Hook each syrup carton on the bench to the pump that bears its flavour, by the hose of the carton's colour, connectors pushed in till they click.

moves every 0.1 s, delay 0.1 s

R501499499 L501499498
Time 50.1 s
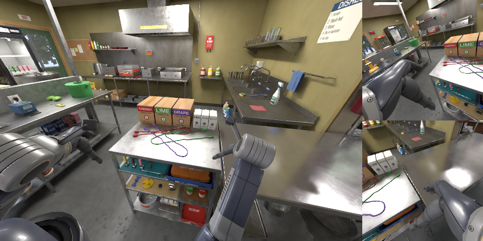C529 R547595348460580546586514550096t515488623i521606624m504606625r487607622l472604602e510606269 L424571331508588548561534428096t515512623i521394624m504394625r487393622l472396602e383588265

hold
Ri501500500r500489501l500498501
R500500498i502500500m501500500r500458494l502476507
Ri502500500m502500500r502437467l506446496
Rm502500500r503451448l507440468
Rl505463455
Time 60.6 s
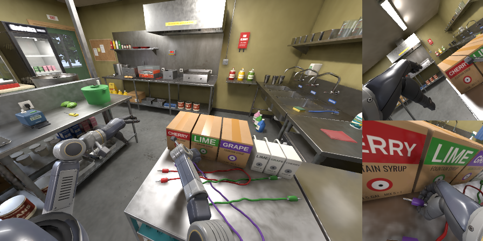C529 R513643386486594532584494553012t515533623i525561625m505557624r490540561l479539555e518602278 L440583373532570563468571437096t515512623i521394624m504394625r487393622l472396602e410624275

hold
Rr500501497l500501498
hold
hold
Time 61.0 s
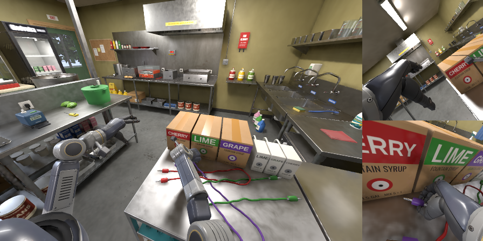C529 R513643386486594532584494553012t515533623i523562625m505557624r491541558l479540553e518602278 L440583373532570563468571437096t515512623i521394624m504394625r487393622l472396602e410624275

Ri498483494r499501499l500501499
hold
hold
Ri497483493r500501499l500501499
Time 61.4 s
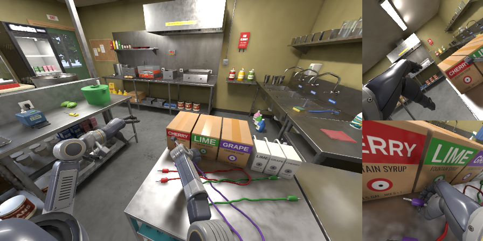C529 R513643386486594532584494553012t515533623i524561625m505557624r490541557l478541552e518602278 L440583373532570563468571437096t515512623i521394624m504394625r487393622l472396602e410624275

Lt505497501i500497499m500499500
Lt534476501i501487494m500492499r500497499
Lt557446489i503478488m500478495r499488496l498496497
Lt552421468i505469477m500465486r497476488l494493495
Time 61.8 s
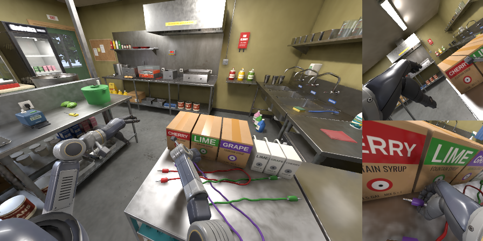C529 R513643386486594532584494553012t515533623i525561625m505557624r490542556l478542551e518602278 L440583373532570563468571437096t538499625i522386621m504388625r487391621l472395602e410624275

Lt513414454i504475480m500469484r496473484l491487489
Lt484436462m500481487l491485486
Lt478466479i501494494m501490491r498490492l494489489
Lt488487492i501497496m501493493r499492492
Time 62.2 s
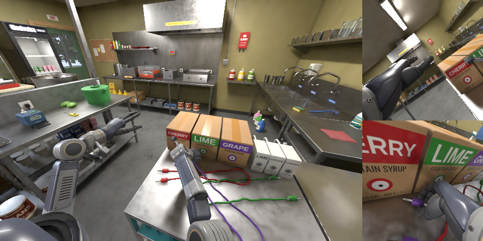C529 R513643386486594532584494553012t515533623i525561625m505557624r490542556l478542551e518602278 L440583373532570563468571437033t566404578i526359601m504352608r483362605l463384593e410624275

Lt494495498i501497496r499494493l498496496
R502495496500501501500 L508501500500501500500t497499501l498495494
R504484493500504504500 L522503502499502501500t498499500i500499499
R510471488500508508500t503521492i496486495m501491496r500501499e490498495 L538506504499503501500t501500500
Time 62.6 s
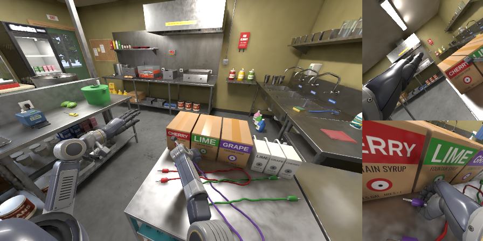C529 R514642385485594532585496552012t514533623i525561625m505557624r490542556l478542551e517602277 L443584373533571562467571437030t556397575i527356596m505347602r482356598l461379588e411624276

R519462479499513513500t503519493i496487495m501492496 L550508506499505501500t501500499
R526464471498517517500 L558510508499506502500
R530474467498519518500t503523491i498486494m500490495 L560510508498506502500t498499500
R533482467498520518500t503526490i498484494m500488495 L560510508498506502500e510496523
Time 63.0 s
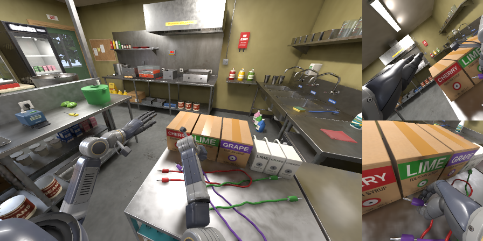C529 R522627375473589535593516533013t515532623i523561625m506558624r490543555l478542551e512603272 L465589377536573558460568438030t557397574i527356597m505347602r482355597l460379588e416625284

R534486468498520519500t503529488i497483494m499487494 L559510508499506502500e511495524
R534490470498520519500i497483493m499487493 L559511508499506501500t501500500e515495525
R535495472498520518500 L559511508498505501500
R537499475498519518500 L559510508498505502500
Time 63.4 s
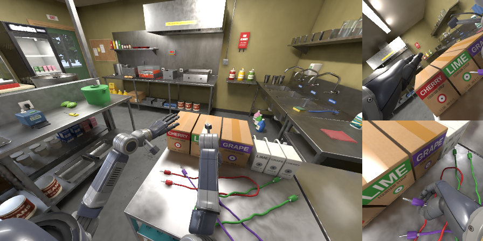C529 R536622363460580544590543503012t515532623i524560625m506557625r490543555l478542551e511604271 L491594381539576552453565440030t557396574i527356597m505347602r482355597l460379588e422622295

R538504478498519519500e504494508 L559511508499506502500t499500500l501500500
R539507480498519519500e506493510 L559511508499506501500
R539510481498519518500e510493512 L559510508499506501500t498499500
R537513488498518517500 L559510508499506501500l499500500
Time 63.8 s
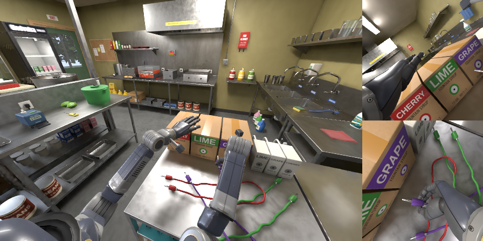C529 R552624354453569555571567477012t514532624i525560624m507557625r490543555l478542551e514602274 L518599385541579546446562443030t557397574i527356597m505347602r482355597l461380589e433617307

R533516498498516515500 L559511508498505501500l499497496
R527516506498512512500 L558511509498505502500t499500500
R519513509499508508500t505527489i496486494m498489494 L558510509499506502500
R510508506500504504500t505523491i497488495m499490495 L558510509499506501500e538477520
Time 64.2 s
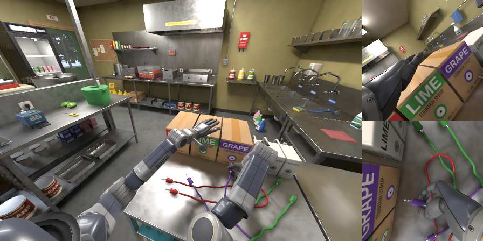C529 R565631355452560564549579462012t514532624i524559624m507558625r490543555l478542551e521599281 L544605389543581540439558446029t555396574i527356597m505347602r482355597l461379588e449610317

R503502502t505522492m499491495 L558510509499506501500t501500500e541475517
Rt504520493i498489496m500491496 L555509508499505501500e544474513
L551509507499504501500
L542507507499504500500
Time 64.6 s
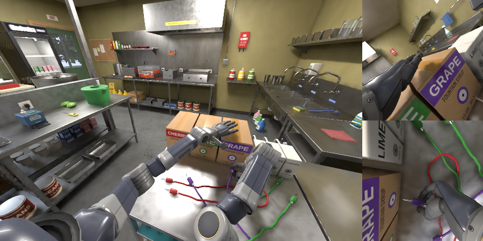C529 R567632356452559565546580461013t514532624i524560624m506558625r490543555l478542551e521599281 L569609393544583534433555450030t556396574i527356597m505347602r482355597l461379588e467599323

L530505505499503500500t501500500
L517502503
L506500501t499500500
Lt497499500
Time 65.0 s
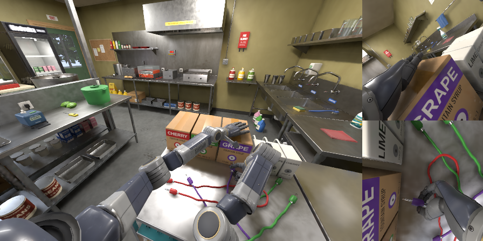C529 R566632356452559565546580461013t514532624i523560624m506558625r490543555l478542551e521599281 L581612395544584531431554452030t557396574i527356597m505347602r482355597l461379588e476594323

R499500499500501500500
R500500499 Lt499500500
R500499499500500500500
hold
